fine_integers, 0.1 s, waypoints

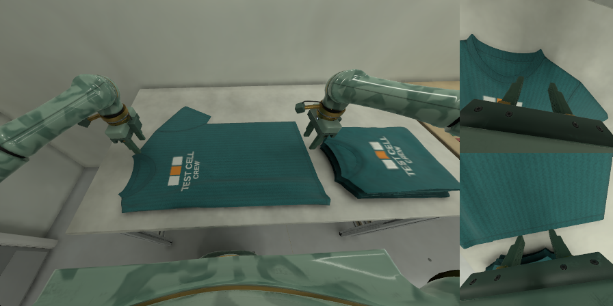R 492 -317 75, 0 0 -100, 100 0 0, 50. L 505 305 75, 1 0 -100, 100 0 1, 51. Base. Head -3 54. Camera 142 -4 504, 58 -3 -81, -5 -100 0
49212,-31652,7460,22183,22231,-7,5023,50533,30488,7456,22100,22180,114,5052,0,0,0,-511,9512

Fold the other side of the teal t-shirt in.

52972,-31868,5661,22151,22180,-103,5023,54183,30300,5614,22007,22105,402,5052,0,-1,-1,-552,9522
